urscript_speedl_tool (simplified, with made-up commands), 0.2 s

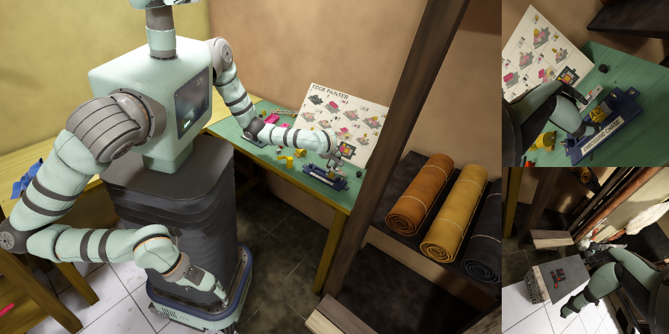R -110 660 307, 0 100 0, 95 0 -30, 81, tips 13 -10 103, 18 89 104, 3 90 105. L 310 675 793, -1 100 0, -68 0 -73, 26, tips 13 -13 104, 13 -66 105, 6 -36 59. Base. Camera 725, 0 64 77, 100 0 0

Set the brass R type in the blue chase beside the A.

right: speedl(in_tool([0.000, 0.000, 0.000, 0.00, 0.00, 0.00]), a=5)
right: rq_move(0)
right: set_thumb([0.000, 0.000, 0.000])
right: set_index([0.000, 0.000, 0.000])
right: set_middle([0.000, 0.000, 0.000])
left: speedl(in_tool([-0.010, 0.000, -0.097, -0.01, 0.00, 0.22]), a=5)
left: rq_move(167)
left: set_thumb([0.000, 0.000, 0.000])
left: set_index([0.000, 0.000, 0.000])
left: set_middle([0.000, -0.003, 0.010])
set_base([0.000, 0.000, 0.00])
